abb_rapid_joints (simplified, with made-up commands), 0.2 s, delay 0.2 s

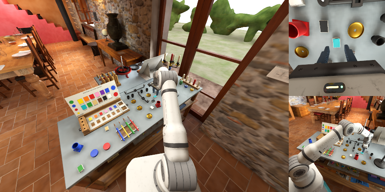R joints 8 59 64 0 57 53, 749 -93 64, 0 -1 -100, 87 50 0, 44. Torso joints 448. Base. Camera 6 138 745, 72 -11 -68, -15 -99 0
MoveAbsJ [7.6,58.8,63.6,-0.3,57.4,52.7], v10, fine, tool0;
g_MoveTo 43.8;
Set_torso [448.4];
Set_base [0.0,0.0,0.0];

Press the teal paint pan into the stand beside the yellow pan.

MoveAbsJ [7.5,59.4,64.0,-0.4,56.4,53.5], v50, fine, tool0;
